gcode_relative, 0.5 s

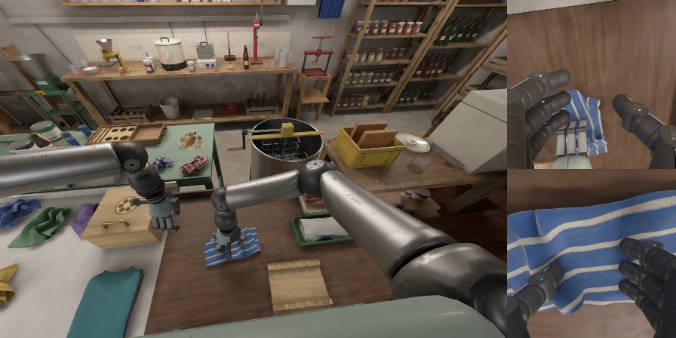R 411 57 27, 0 1 -100, -8 100 1, 53, tips 0 -36 145, 23 35 147, 0 34 147, -23 35 147. L 467 257 186, -1 0 -100, 98 -18 -1, 40, tips 0 30 145, 23 -28 147, 0 -28 147, -23 -28 147. Base. Camera 136 -7 778, 68 -8 -73, -11 -99 0

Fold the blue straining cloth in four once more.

T1 G91 G1 X3.0 Y-0.1 Z17.0 A0.0 B-0.2 C0.0 S70.0
T1 M100 (thumb) 0.0 -8.5 -0.1
T1 M100 (index) 0.0 7.6 0.0
T1 M100 (middle) 0.0 8.4 0.0
T1 M100 (ring) 0.0 7.7 0.0
